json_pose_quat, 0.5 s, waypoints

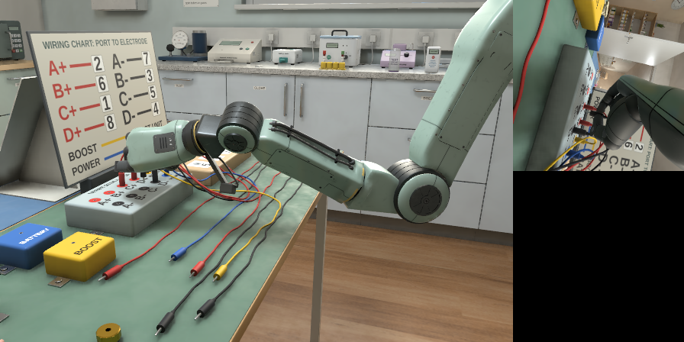R 737 140 815, 66 -61 -43, 70 71 8, 0, tips 23 44 129, 25 68 131, 8 54 75, -14 52 68. Base. Camera 235 881 1084, 31 -90 -30, -94 -33 1
{"arm": {"position": [0.737, 0.140, 0.815], "rotation": [0.503, 0.342, 0.775, -0.173], "gripper": 0.000, "thumb": [0.023, 0.044, 0.129], "index": [0.025, 0.068, 0.131], "middle": [0.008, 0.054, 0.075], "ring": [-0.014, 0.052, 0.068]}, "base": [0.000, 0.000, 0.000]}

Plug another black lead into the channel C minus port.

{"arm": {"position": [0.737, 0.140, 0.810], "rotation": [0.503, 0.343, 0.775, -0.171], "thumb": [0.023, 0.048, 0.127], "index": [0.026, 0.064, 0.129], "ring": [-0.014, 0.052, 0.067]}}
